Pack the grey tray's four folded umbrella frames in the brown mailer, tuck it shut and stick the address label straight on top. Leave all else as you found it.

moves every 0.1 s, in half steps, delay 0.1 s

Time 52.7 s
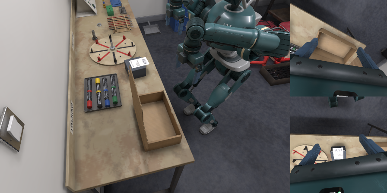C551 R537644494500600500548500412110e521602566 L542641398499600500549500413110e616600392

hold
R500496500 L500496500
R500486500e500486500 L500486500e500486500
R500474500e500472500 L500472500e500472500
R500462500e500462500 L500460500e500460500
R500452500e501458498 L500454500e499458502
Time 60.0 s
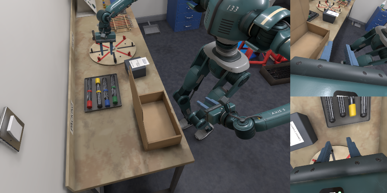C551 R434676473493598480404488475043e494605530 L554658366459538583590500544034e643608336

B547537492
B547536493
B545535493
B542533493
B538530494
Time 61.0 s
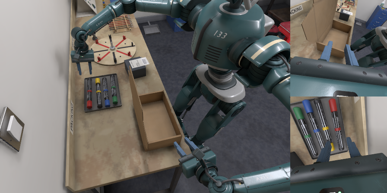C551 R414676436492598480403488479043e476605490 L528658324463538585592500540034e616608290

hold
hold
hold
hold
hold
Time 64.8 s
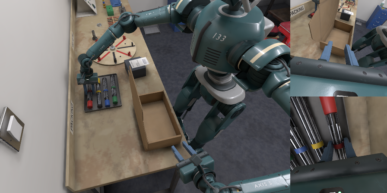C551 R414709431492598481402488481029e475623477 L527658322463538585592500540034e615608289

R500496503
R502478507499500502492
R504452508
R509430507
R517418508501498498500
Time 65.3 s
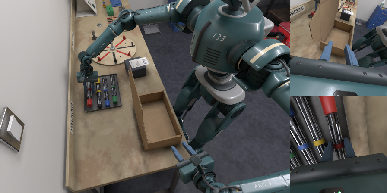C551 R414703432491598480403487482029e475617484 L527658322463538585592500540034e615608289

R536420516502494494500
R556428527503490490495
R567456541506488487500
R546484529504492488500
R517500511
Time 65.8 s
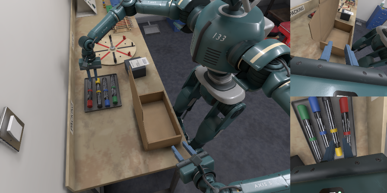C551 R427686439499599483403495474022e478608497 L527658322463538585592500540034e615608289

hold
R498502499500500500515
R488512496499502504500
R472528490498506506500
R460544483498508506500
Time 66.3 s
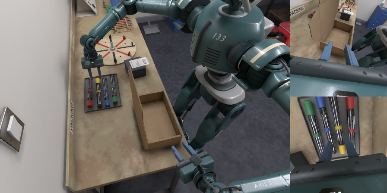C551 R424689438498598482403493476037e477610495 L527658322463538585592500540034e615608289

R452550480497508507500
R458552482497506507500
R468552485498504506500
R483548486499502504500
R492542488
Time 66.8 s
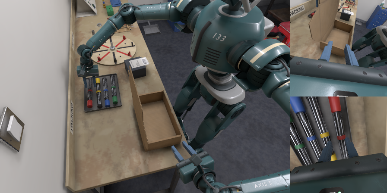C551 R415702434492598481403488481037e475619484 L527658322463538585592500540034e615608289

R495536491
R497532495
R498520496
R498508499
hold
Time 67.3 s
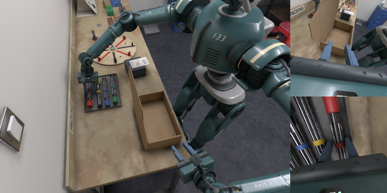C551 R414709432492598481403488481037e476623480 L527658322463538585592500540034e615608289

hold
R500500500500500500485
hold
hold
hold
R502498501
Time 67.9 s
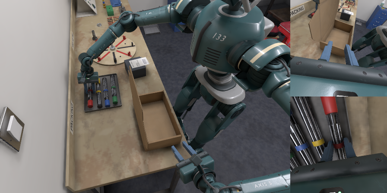C551 R414709432492598481403488481029e476623480 L527658322463538585592500540034e615608289

R503478505500500500492
R504454508
R508432506
R515420504
R534416515502496494500
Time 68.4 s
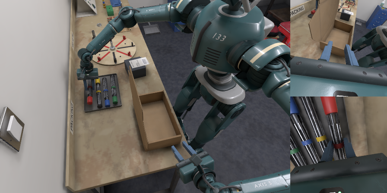C551 R416698433491598481403488481029e476615487 L527658322463538585592500540034e615608289

R557428528504492488500
R575452544505486484500e518460561
R589478558506482479500e522474562
R597492562506480477500
R601496560508482478500
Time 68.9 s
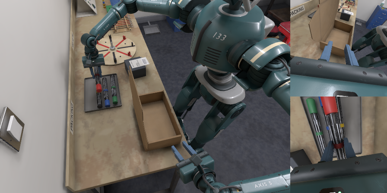C551 R436685445508599485405503469029e481607504 L527658322463538585592500540034e615607289

R600496554507484482500
R602496551505488484500
R605498545504492488500
R607498537501494493500
R607500527
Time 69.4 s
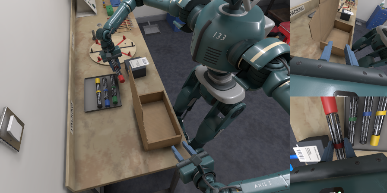C551 R461684457520598490409514460029e493606521 L527658322463538585592500540034e615607289

R606500515501500498500
R601502489502502501500
R592500458499504504500
R573500431498506506500e473500476
R551500410497506507500e448500450
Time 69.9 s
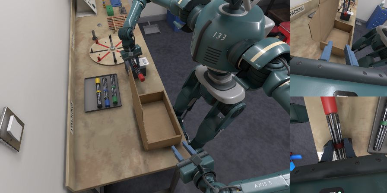C551 R489684451517598489408512462029e497607525 L527658322463538585592500540034e615607289

R537500399495506509500e435502428
R534500397495506509500e432500415
R531498394495506509500
R530500396495506509500
R530498396495508509500
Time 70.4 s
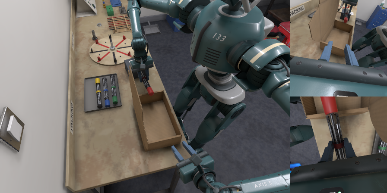C551 R497684426508599486406503466029e480608501 L527658322463538585592500540034e615608289

R530498396495508509500
R530498396495506509500
R530500396495506509500e482510375
R528498397495508509500e492506378
R528498397495506509500
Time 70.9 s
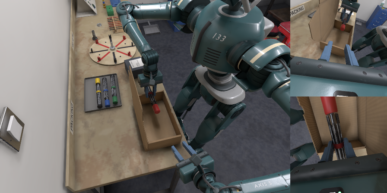C551 R505684398499598483404494472029e473611469 L527658322463538585592500540034e615608289

R525498415497504507500
R518498435497504507500
R510498465
R504500488
hold
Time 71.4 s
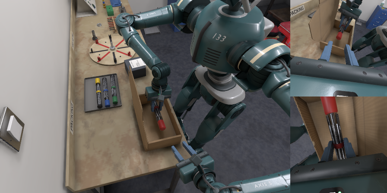C551 R510684380492598480404488476029e475613452 L527658322463538585592500540034e615608289

hold
R487518500
R474538497
R467554494
R463558491500502500500
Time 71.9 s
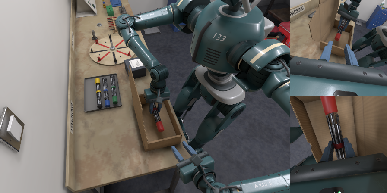C551 R506689380493598480404488476029e475617453 L527658322463538585592500540034e615608289

R471556492
R479552491
R488546493
R493540492
R496534492e506514489
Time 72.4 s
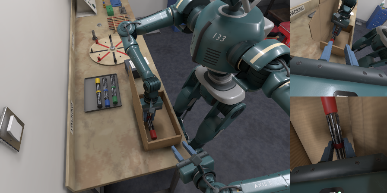C551 R500705378493598481404488477029e477624452 L527658322463538585592500540034e615608289

R498532493
R500518497
hold
hold
hold
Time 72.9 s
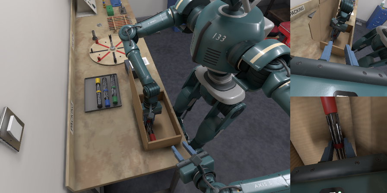C551 R500709377492598480404488476029e477626451 L527658322463538585592500540034e615608289

R500502500500500500510
R500502500500500500506
hold
hold
R500496500
R502476504
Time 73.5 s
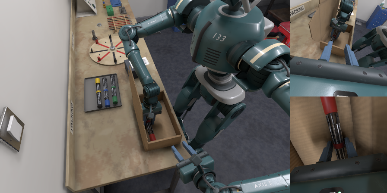C551 R500709377492598480404488476035e477626451 L527658322463538585592500540034e615608289

R505454509500500500503
R513436513
R519426518500500500506
R524418527501500498500
R524420540502498497500e487448533
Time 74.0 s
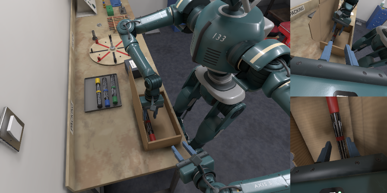C551 R503694380492598480404488476043e475617455 L527658322463538585592500540034e615608289

R509444566502496494500
R492474591503494493500
R480494602503494490500
R476498604503494490500
R475502605505494491500
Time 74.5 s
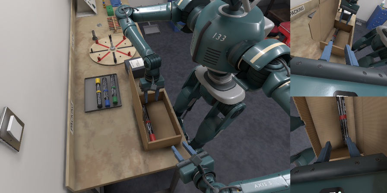C551 R502684401499598482404494472043e474610480 L527658322463538585592500540034e615608289

R474502602505492491500e528486612
R476500601506492489500e536484608
R476500601503494490500e547486607
R476502604503494490500
R474500602505494491500
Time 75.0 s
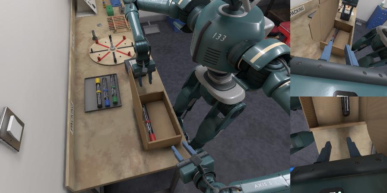C551 R496684429509598485406504466043e485607511 L527658322463538585592500540034e615608289

R473500601505494491500
R468500600505494491500
R453500591505494491500
R436498577503494493500
R417500546502494494500
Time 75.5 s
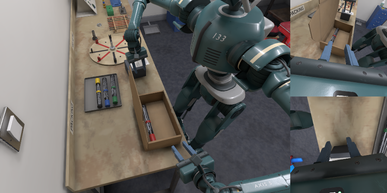C551 R485684457519597489409514461043e501607528 L527658322463538585592500540034e615608289

R403500519502496497500e469492475
R397500492e451490453
R398500474500502503500e445494443
R402502463499504504500
R402504453498506509500
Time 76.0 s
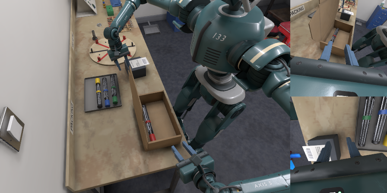C551 R458684455520597489409515461043e489606517 L527658322463538585592500540034e615608289

R407506443496510512500
R412508434496512515500
R415508427495514516500
R422510425495516519500e470506435
R436508436493516518500e477502446
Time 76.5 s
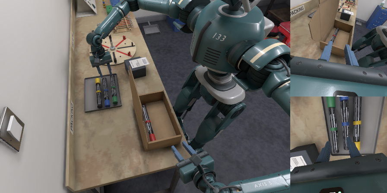C551 R434686438506599484404502471043e479608499 L527658322463538585592500540034e615608289

R455506451494512513500
R476504473
R492502491499502504500
hold
hold
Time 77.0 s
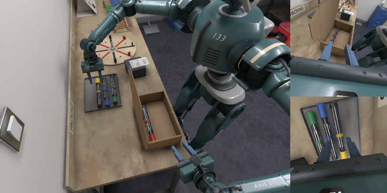C551 R428687432499598482403495477043e477608493 L527658322463538585592500540034e615608289

R497524500500500500492
R496548499
R497564498
R495566496
R497560495
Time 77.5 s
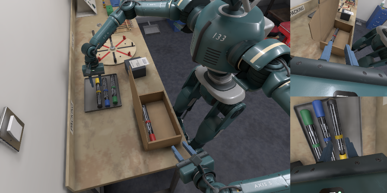C551 R427699431499598482403495476035e476615489 L527658322463538585592500540034e615608289

R498548493
R501542493
R499536492
R499522494500502500500
hold
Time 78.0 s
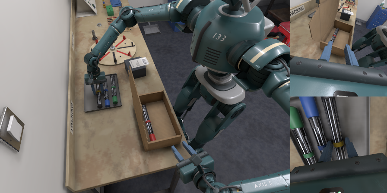C551 R427709430499598482403495477035e476621484 L527658322463538585592500540034e615608289

hold
R500498500500500500487
hold
hold
hold
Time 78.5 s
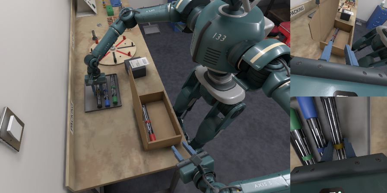C551 R427709430499598482403495477028e476621484 L527658322463538585592500540034e615608289

R500496503
R501478506500500500493
R502454507
R506434505
R512420507500498500500
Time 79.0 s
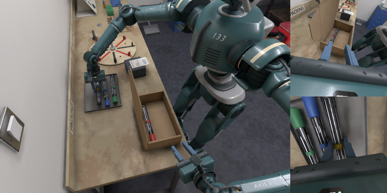C551 R428699431499598482403495477028e476616489 L527658322463538585592500540034e615608289

R529416518502496497500e506448541
R545422531503492493500
R559450555504488485500
R568476575505484481500
R574490580506484479500
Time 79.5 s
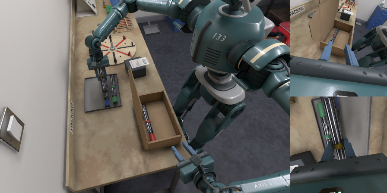C551 R440685442509598485405504469028e481606504 L527658322463538585592500540034e615608289

R579494574507484482500
R588496566506486487500
R593496554503492490500
R597498545502496494500
R602500533501498496500
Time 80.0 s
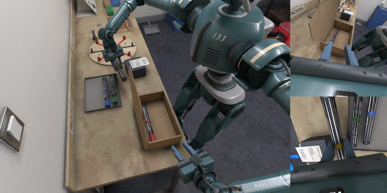C551 R466683458520597490409515460028e493606521 L527658322463538585592500540034e615608289

R603502516
R601502499500500500500
R592500471500502503500e511498512
R579500443499504504500e483496486
R558500418498506506500e454496458
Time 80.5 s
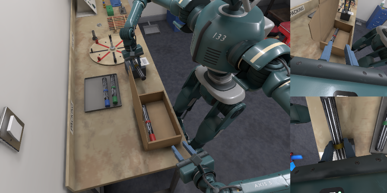C551 R489684453518598490409513461028e499606527 L527658322463538585592500540034e615608289

R542500406498506506500
R533500401498506506500
R530500398496508505500
R528498397495508506500
R527498399497506507500e446500395
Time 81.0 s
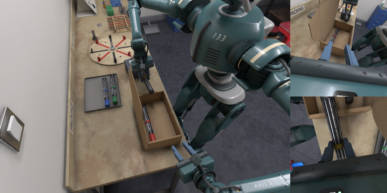C551 R498684427512598487406507467028e482608505 L527658322463538585592500540034e615608289

R528498397497506507500
R527498399497506507500
R529500400497506507500
R529500400497508507500
R530498398498508506500
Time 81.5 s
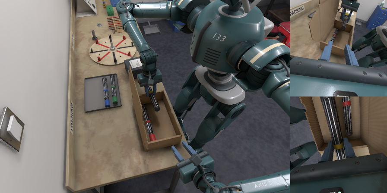C551 R506684397503599484404499473028e473610474 L527658322463538585592500540034e615608289

R528498402498506506500e502504392
R523498421496504505500
R516498441496502505500
R509498469
hold
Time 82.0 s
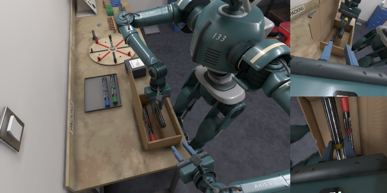C551 R511684381499598482403495476028e474611453 L527658322463538585592500540034e615608289

R500500500
hold
hold
hold
R499522502
R496544502
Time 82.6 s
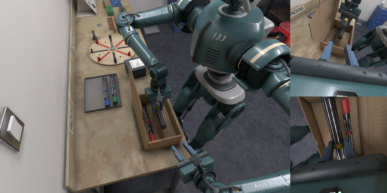C551 R511686381499598482403495476028e475613453 L527658322463538585592500540034e615608289

R496560502500502500500
R497564500
R498562499
R499556494
R498548493
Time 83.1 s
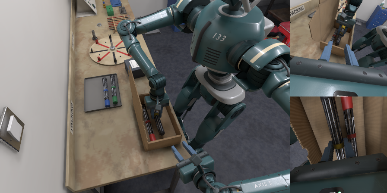C551 R510703380499598482403495477028e476622452 L527658322463538585592500540034e615608289

R496542492
R489528491e505510491
R479518491e501500496
R472508493
R474502494
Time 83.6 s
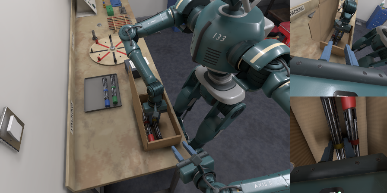C551 R506709378499598482403495476028e478625450 L527658322463538585592500540034e615608289

R484500495
R494498498499500502504
hold
R500500500500500500500
R500500500
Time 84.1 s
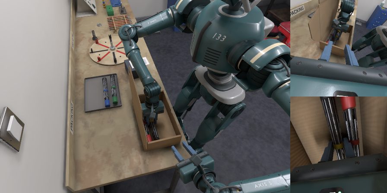C551 R504709378499598482403495476028e477625450 L527658322463538585592500540034e615608289

hold
hold
R500500500500500500510
R500500500500500500507
hold
hold
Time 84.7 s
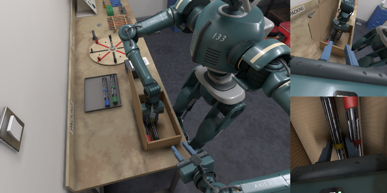C551 R504709378499598482403495476035e477625450 L527658322463538585592500540034e615608289

R500488503
R501466508
R502442510500500500503
R507428511
R511416519501500498508
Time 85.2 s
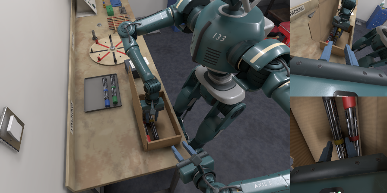C551 R504700379499598482403495476038e475619453 L527658322463538585592500540034e615608289

R509414533501498498500
R501430557501496498500e487450554
R488462582502494497500
R478488598502494494500
R474498602503494493500
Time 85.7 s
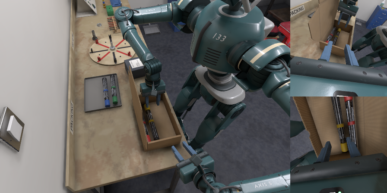C551 R504684394501598482404497473044e473609472 L527658322463538585592500540034e615608289

R473502604503494493500
R473502604502494494500e525486620
R473502604502494494500e535486613
R474500602504494495500e543488609
R474500602504494495500
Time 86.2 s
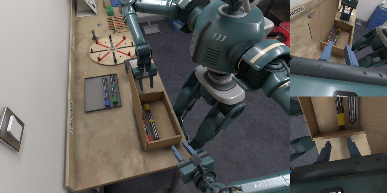C551 R497684422508598484405503468044e481606503 L527658322463538585592500540034e615608289

R472500603502494494500
R461500597502494494500
R446502587504494495500
R426500567504494495500
R410500536
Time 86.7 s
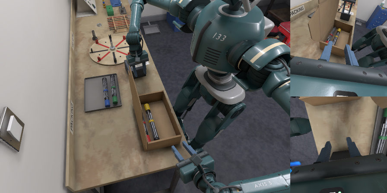C551 R487684447514598487407508463044e496606524 L527658322463538585592500540034e615608289

R400500510501498498500
R395500487e458492456
R397500472500502503500e454494443
R399502463499506504500e453496437
R403506455498510506500
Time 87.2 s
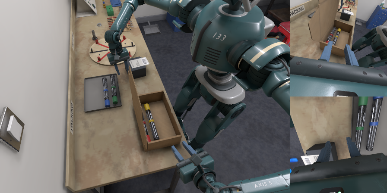C551 R460684447515598487407509463044e486605512 L527658322463538585592500540034e615608289

R404510447497514510500
R419512448497514510500
R438510456497514510500
R461506469498512509500
R483504486
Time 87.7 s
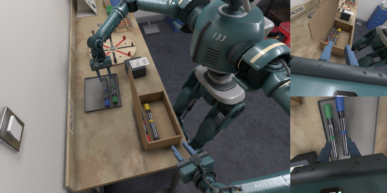C551 R439686435506599484403502474044e478607498 L527658322463538585592500540034e615608289

hold
R500500500
hold
R500512500499500502494
R500536500500502500500
